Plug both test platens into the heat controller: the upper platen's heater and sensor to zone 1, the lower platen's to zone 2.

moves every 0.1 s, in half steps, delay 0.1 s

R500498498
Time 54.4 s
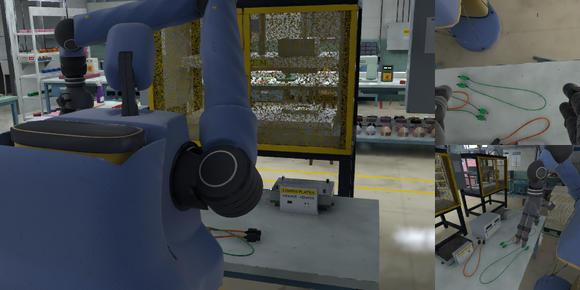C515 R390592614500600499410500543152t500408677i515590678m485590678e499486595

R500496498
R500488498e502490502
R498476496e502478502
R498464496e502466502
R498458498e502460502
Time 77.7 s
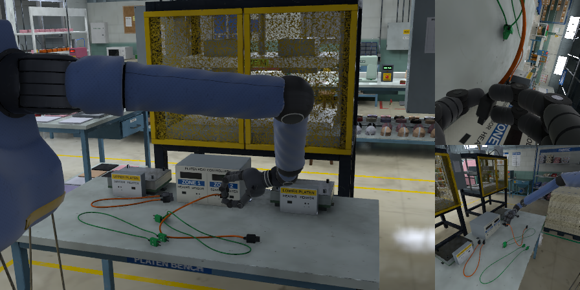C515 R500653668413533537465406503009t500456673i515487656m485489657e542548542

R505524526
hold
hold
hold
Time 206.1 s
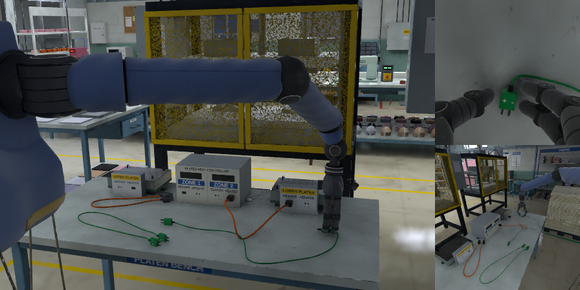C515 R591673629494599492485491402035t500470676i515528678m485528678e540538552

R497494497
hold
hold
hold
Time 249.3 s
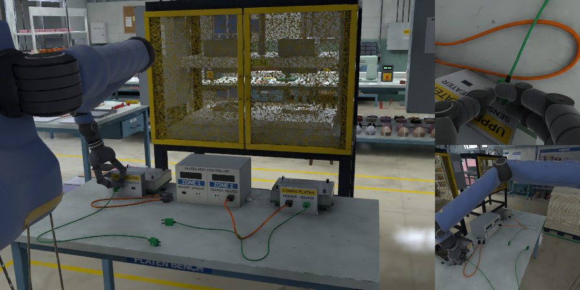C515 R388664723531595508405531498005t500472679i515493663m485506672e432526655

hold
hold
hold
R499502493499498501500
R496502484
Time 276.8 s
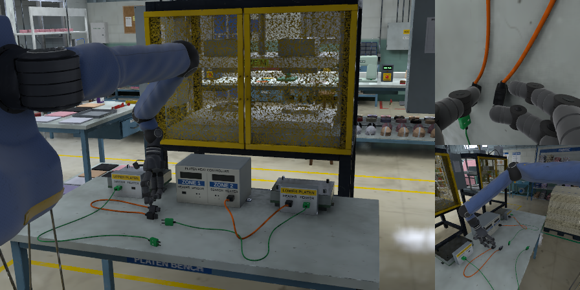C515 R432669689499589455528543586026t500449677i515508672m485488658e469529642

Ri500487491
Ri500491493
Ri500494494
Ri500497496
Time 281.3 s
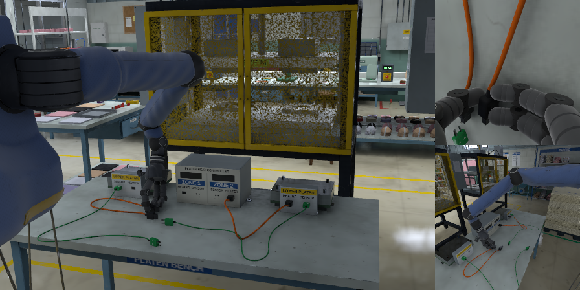C515 R433677687494589456539543581009t500456674i515489657m485487652e473537640

hold
hold
hold
hold
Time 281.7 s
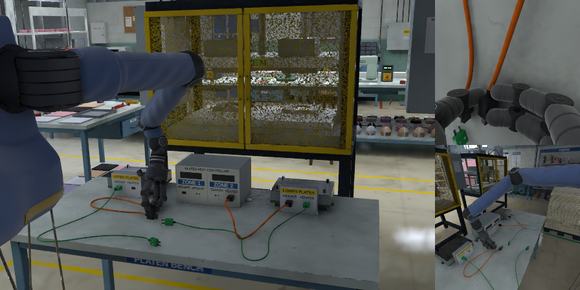C515 R433677687494589456540543581008t500456674i515489657m485486650e473537640

hold
R499478499e496488501
R497458497e500472500
R494440500504492499500e503458497
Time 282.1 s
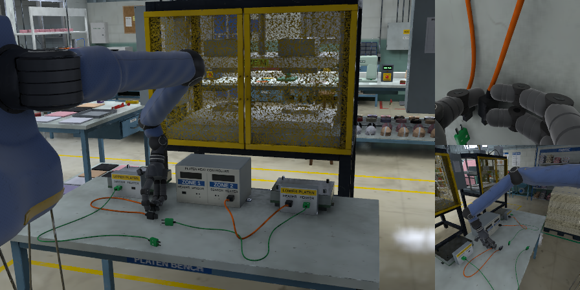C515 R433675687494590456540543581008t500456674i515489657m485485650e473536640

R490436501510482496500e504446499
R487446504517470495500
R486462505521462494500
R484476504526456492500
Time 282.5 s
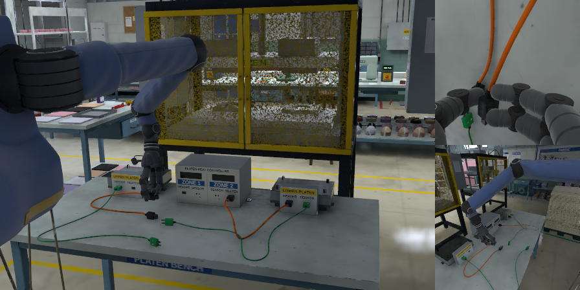C515 R431664688502593464527534590008t500456674i515489657m485485650e475524639

R483480505527454494500
R484482504528454498500e515458486
R484482504530454499500
R484482504530454502500e549490467
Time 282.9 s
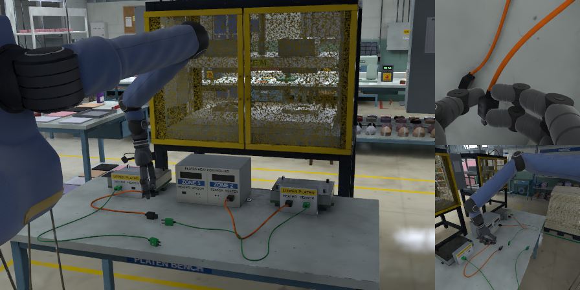C515 R429661690513598483500517598008t500456674i515489657m485485650e477514637

R486482505530452505500e559506461
R489486505528454506500e561502456
R486486505529454508500e569514448
R483486505531454512500e587536435
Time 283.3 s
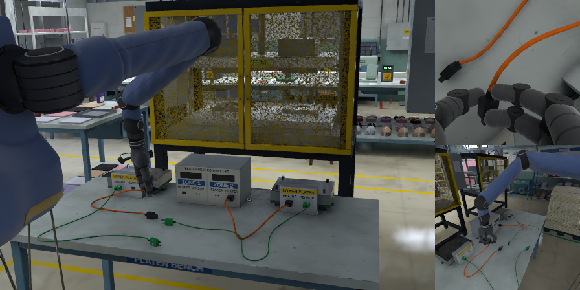C515 R427658692511599511463494593008t500456674i515489658m485484648e487511629

R480490505529454516500i500495496m500501505e593544426
R480492505528454518500i500493495e587538423
R479496506528456521500i500491492e582536420
R476498506526456525500i500488490e579544417
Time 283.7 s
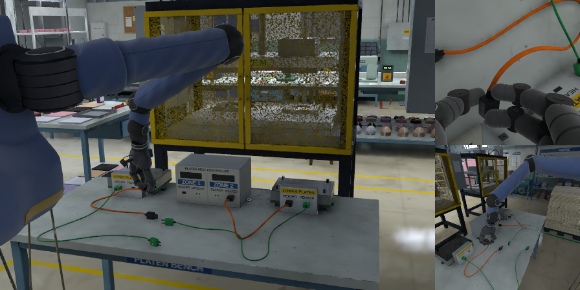C515 R422656694494595531437472572008t500457674i515489658m485485649e503517616

R474500508526456528500i500488489m500499504e575550416
R473502509523456530500i500489490m500496502
R473504509522456532500
R470502515520458533500i500506506m500496500
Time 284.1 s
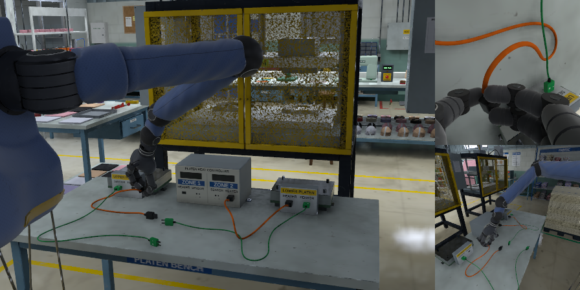C515 R416656696466585540426449544006t500456675i515482651m485488654e516525602

R467506517519462532500i500511510m500494499e521560469
R460508524515468530500i500514511m500491497e502554496
R451510530512476527500i500513510m500490496e490558510
R445512532509486521500i500501501m500488492e482554519
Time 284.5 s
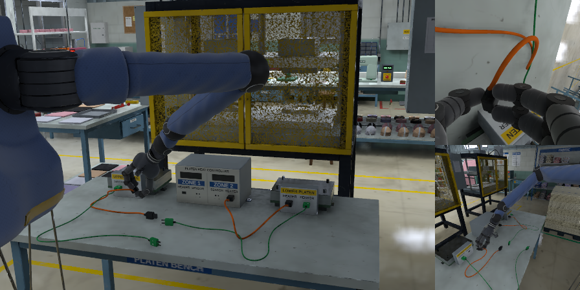C515 R409657700442572538429432521010t500458675i515490659m485491659e520536597

R450512531507494516500i500494496m500487488e480546522
R454512527504498513500e478542523
R461508523504500510500
R476502515
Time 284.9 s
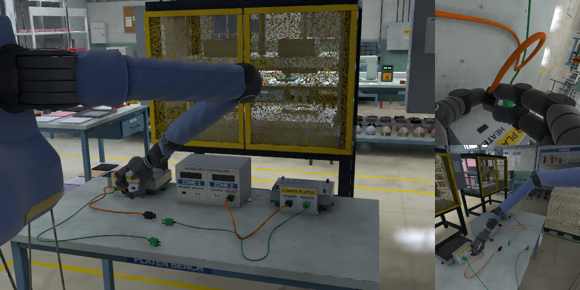C515 R398660707431562537438423513010t500458674i515491659m485491658e516545602

hold
R497498500
hold
hold
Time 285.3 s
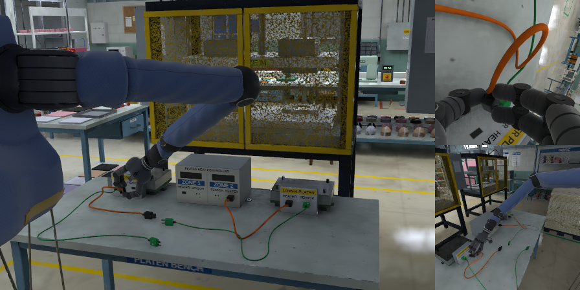C515 R396661708430561537439422512010t500458674i515490659m485491657e515547603

hold
hold
hold
hold
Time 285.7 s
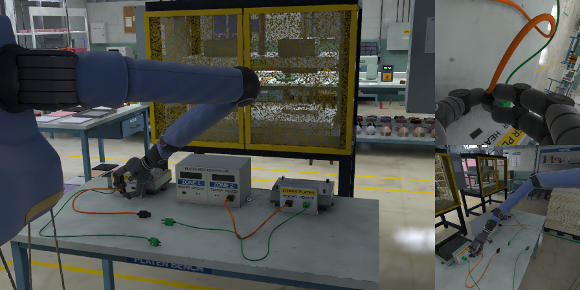C515 R396661709430561537439422512010t500458674i515490659m485491657e514547603

hold
hold
hold
R499498499501504504500
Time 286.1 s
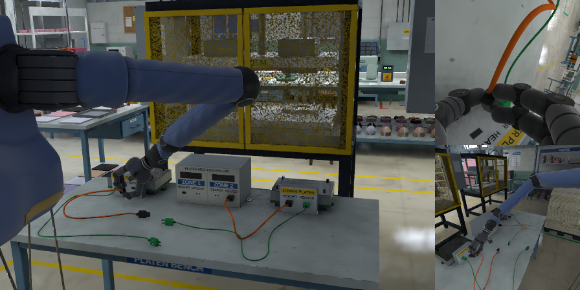C515 R396661709430561538439422512010t500458674i515490659m485491657e514547603

R500498500503510506500
R501500499504514507500
R501498499504514507500
R501500499504514507500
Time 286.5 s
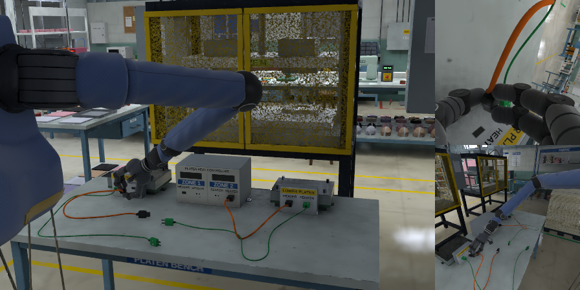C515 R397661709430557544443419515010t500458674i515490659m485491657e516551600

R501498499505514509500
R500500497507514507500
R501498499507514507500
R500500500507514507500e506524483
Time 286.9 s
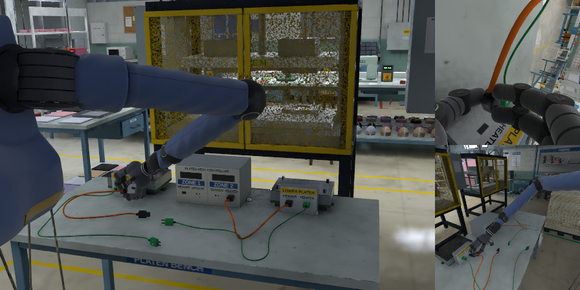C515 R397661709432552552449416517010t500458674i515490658m485491657e518556595

R500498500507514507500
R500500500507514507500
R501500499507516507500
R501498499507516507500
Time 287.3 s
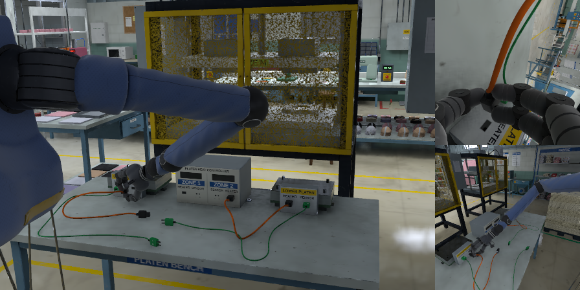C515 R398661710435546561455412519010t500458674i515490658m485491657e520561592

R500500497507514507500
R500498500508514506500
R500500500508514506500
R500498500508514506500
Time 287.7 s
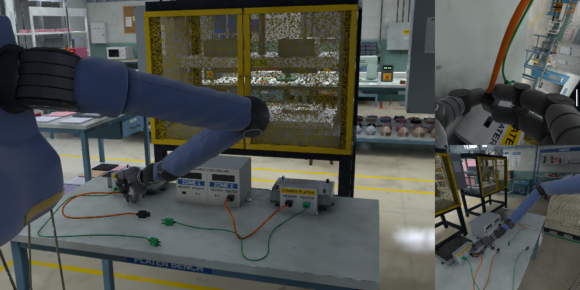C515 R399662710439541568461410519010t500458674i515490658m485491657e520568588

R501500499507514504500
R500498500507514504500
R500500500507514504500
hold
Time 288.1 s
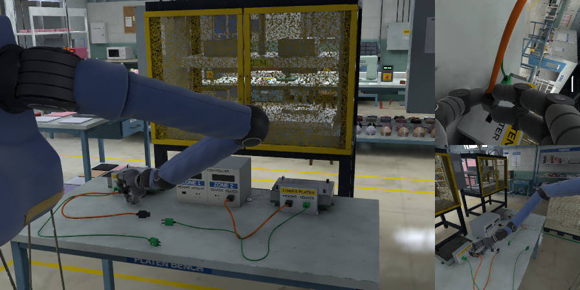C515 R400662711446535577466408518010t500458674i515490658m485491657e520574585

R497498497
hold
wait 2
R501498501
R504500504500498500500
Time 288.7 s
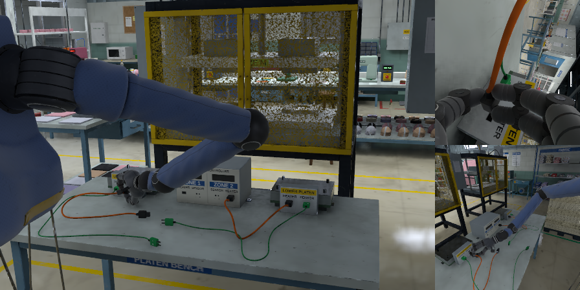C515 R400662710448533578467407518010t500458674i515490658m485490657e519576584

R508500506
R508500506e501490504
R508500506499498499500e500490506
R505498506e501494501
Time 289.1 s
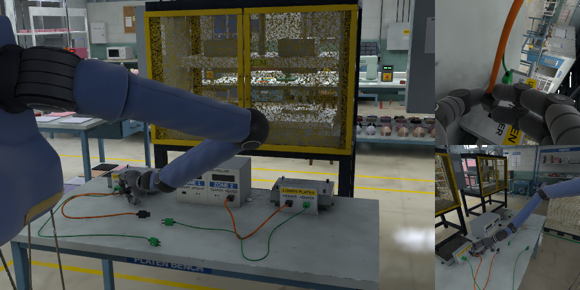C515 R402662712447533578468407517010t500458674i515490658m485490657e520575585

R504498504e500500500
R500498503e498498504
Re498498504
R497496503
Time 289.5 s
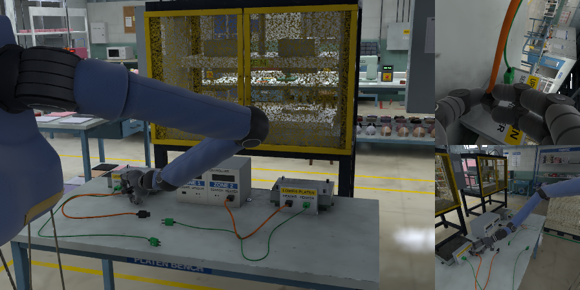C515 R403663713446534577467407518010t500458674i515490658m485490657e520574585

R500498503
R500498503
R500498503
R498496504
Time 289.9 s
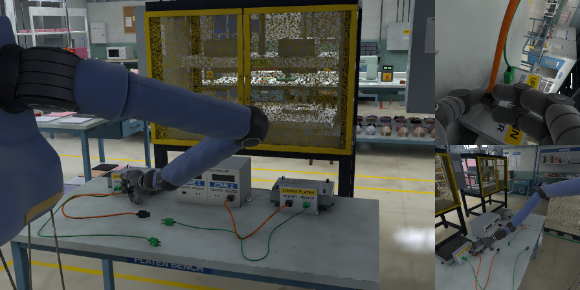C515 R403663714446534577467407518010t500458674i515490658m485490657e519574586

R500496506
R500498506
R500498506
hold
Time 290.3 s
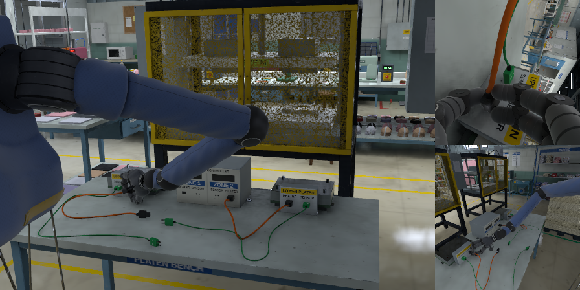C515 R403662714446534577467407518010t500458674i515490658m485490656e519574586

R499498499
hold
hold
hold
hold
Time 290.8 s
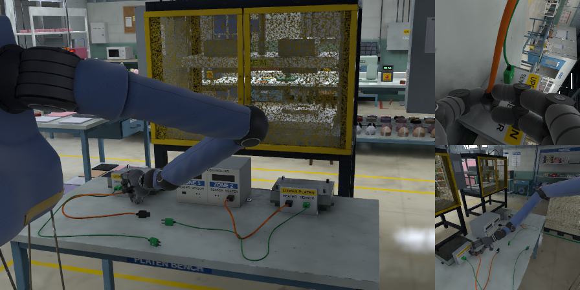C515 R403663714446534577467407518009t500458674i515489658m485490656e519574586

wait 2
R499496501
R498496504
R500498506
R501498507
R501498510
R502498511
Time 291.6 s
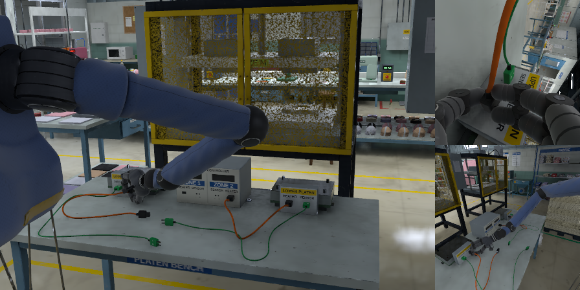C515 R403663715446534577467407518009t500458674i515489658m485490656e519574586

hold
hold
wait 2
R501496507
R501494510
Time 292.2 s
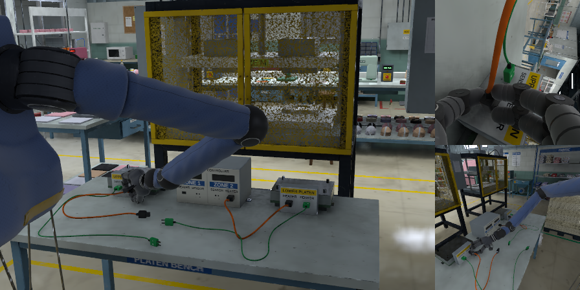C515 R404663715446534577467407518009t500458674i515489658m485490656e519574587

R501494513
R501496513
R501496513
R502496514i500496498
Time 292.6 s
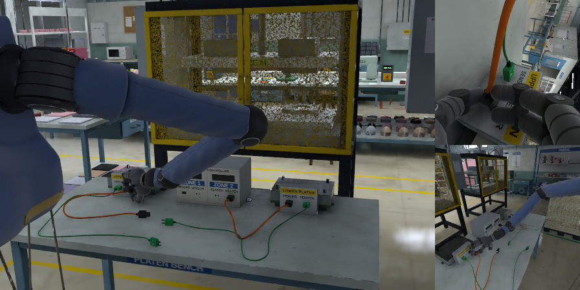C515 R404662716446535577467407519009t500458674i515489657m485490655e519574587

R502496517i500494496
R504496519i500493495
R505496520i500492494
R506496521i500491494
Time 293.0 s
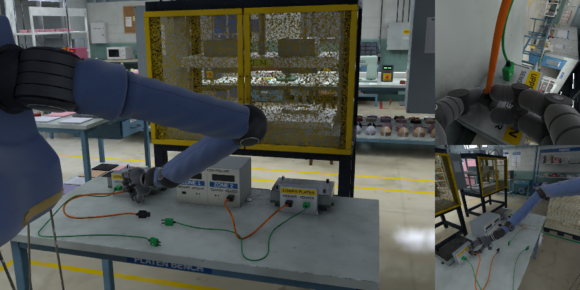C515 R404662717446535577467408519009t500457674i515487656m485489655e519574587

R506496521
R499498499500500500500
R500500497503500500500
hold
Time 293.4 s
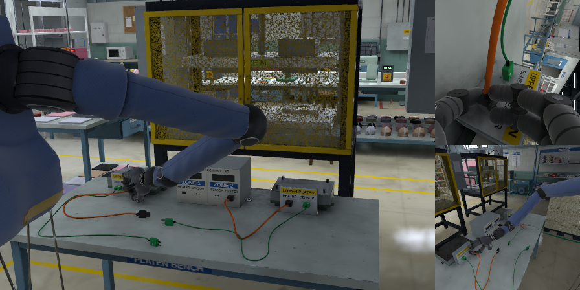C515 R404662717447536577467408520008t500456674i515486656m485488655e519574587

R500498500i500501500
Ri500502500
hold
hold
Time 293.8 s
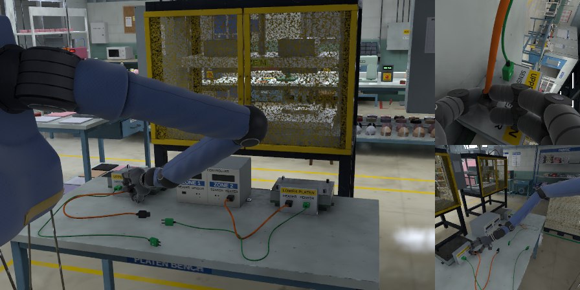C515 R404662717447535577467407519009t500456674i515487656m485489655e519574587

hold
R500498503503498500500i500499500
R500496506
R501496510
R501496513
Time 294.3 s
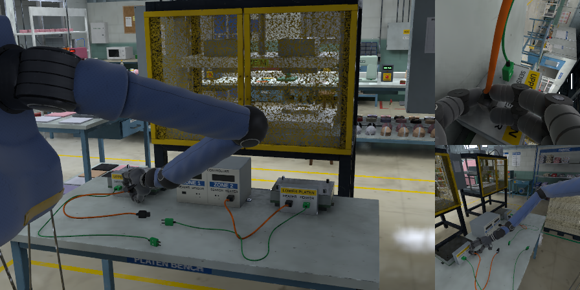C515 R404662717446534577467407518009t500457674i515487656m485489655e519574587

R502496514i500498500
R505496517
R505496520i500497500
R506496521i500497501
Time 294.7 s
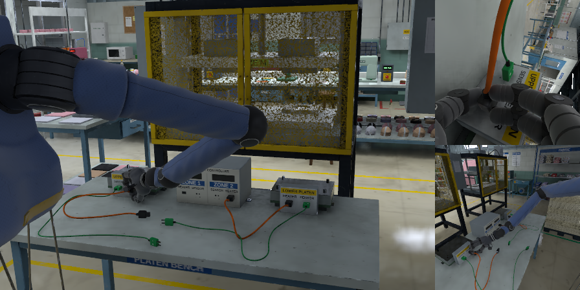C515 R404662717446535577467407519009t500457674i515487655m485488654e519574587

R506496521i500496501
R505496520
hold
hold
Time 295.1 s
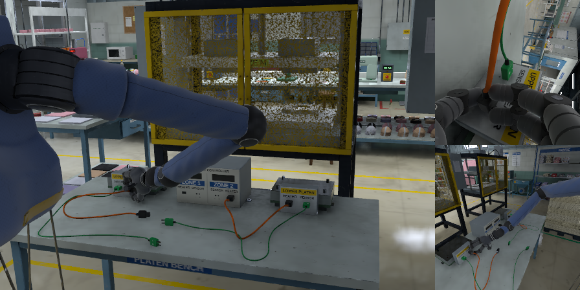C515 R404662718446535577468407519009t500456674i515486656m485488654e518574587

R503498509
R499498499504498499500
R497498497i500500499e501498499
Ri500500497
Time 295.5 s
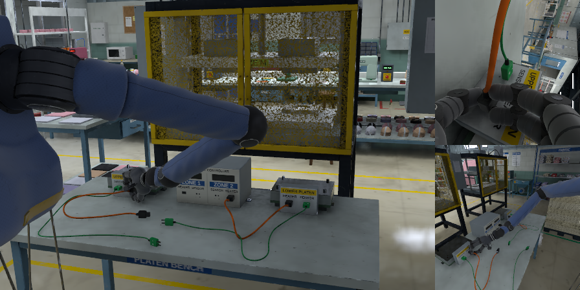C515 R404662718446535577468407519009t500456674i515486657m485488655e519575587

Ri500500496
hold
Ri500499499
R497498497
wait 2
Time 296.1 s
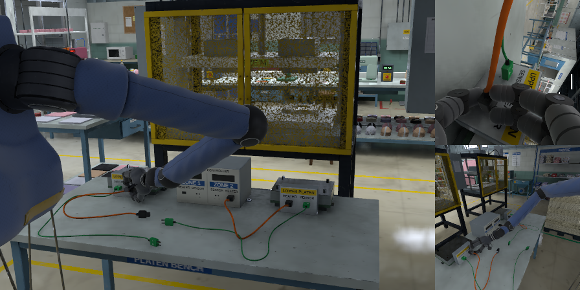C515 R404662718446534577467407518009t500456674i515488655m485488655e519574587

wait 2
Rt500497498i500503506m500505507
Rt500496497m500506507
Ri500503506m500507508
Ri500504506
Ri500506506m500499499
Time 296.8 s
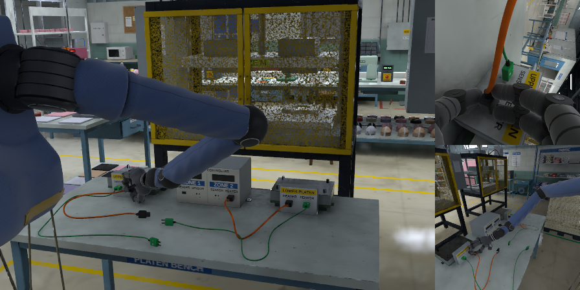C515 R404662717445534577467407518016t500453672i515489660m485493661e519574587

Ri500508507m500497497
R499496501500500500500i500510508
Ri500512508m500498498
Ri500513508
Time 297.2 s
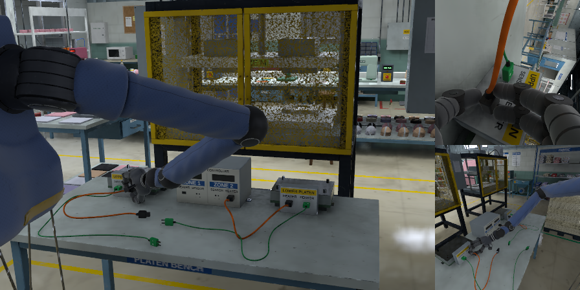C515 R404662717445534576467407518017t500453672i515492663m485492660e519574587

Ri500513507
Ri500511506
Ri500508505
Ri500496498m500499500
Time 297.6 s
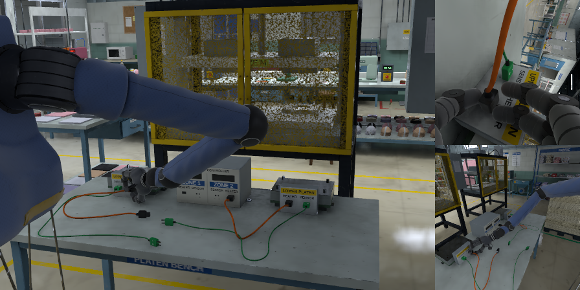C515 R404662717445534576467407518022t500452671i515502669m485492659e519574587

Ri500491495
Ri500491494m500500501
R500496494i500494496m500500502
R506498492
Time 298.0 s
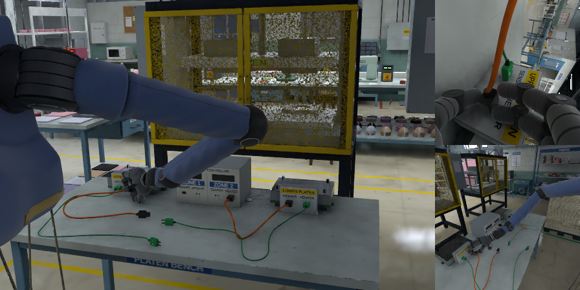C515 R404662717445534577467407518018t500452671i515495665m485491660e519574587

R510498488
R515496483t500499499i500497498
R515496481i500496498
R515496481i500498499
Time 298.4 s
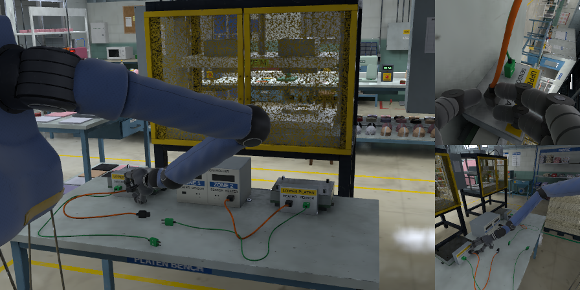C515 R407662715445534577467407518017t500452671i515492663m485491661e520574584

R512498486i500501500
hold
hold
Ri500501501
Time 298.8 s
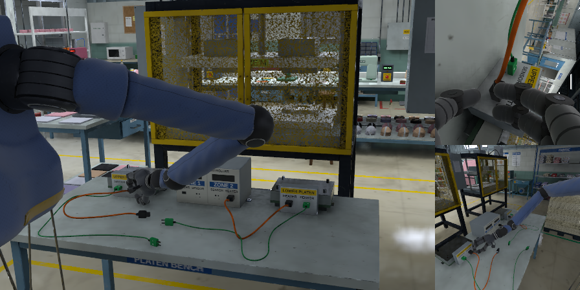C515 R409662713445534577467407518018t500451671i515492663m485491661e522573581

hold
R500486489499500499500t500497506i500554515m500555517
R505470470496502498500m500553516e519472482
R508450454487506495500t500498505i500547510m500547512e532446473
R510434441472512491500i500522502m500523502e536418474
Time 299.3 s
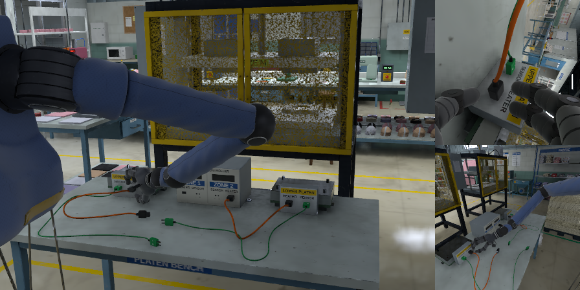C515 R410659710446535576467408519056t500449675i515528677m485526676e524571579

R507436441458518485500i500509500
R509456448451522477500m500506500
R508480456448524474500
R512498464448526474500e463406587
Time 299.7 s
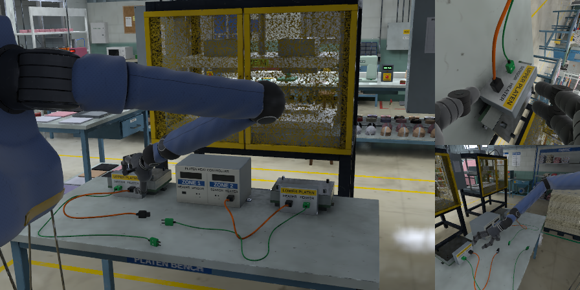C515 R412649698459558570463419545078t500448677i515549678m485549678e529553578

R514508468448526474500
R516512471447526473500
R516512471446526474500
R516514471443526477500
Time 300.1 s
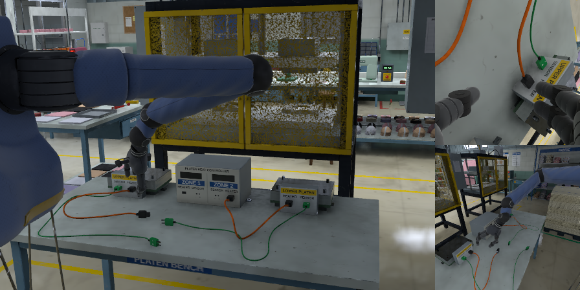C515 R416651691479581554462442572079t500449677i515550678m485550678e521537596

R516516471443528480500
R516516471444528481500
R515516472444526484500e415476585
R515516475445524486500e411482581
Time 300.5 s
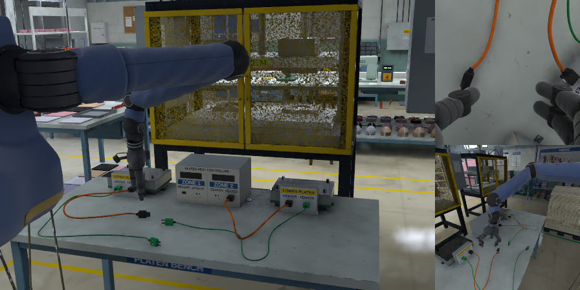C515 R421656684499599517474483595079t500449677i515550678m485550678e506529615

R509516480449522487500e409472578
R506520483454522489500e403468575
R504512493462520489500e406476567
R500516497465516489500e409500561
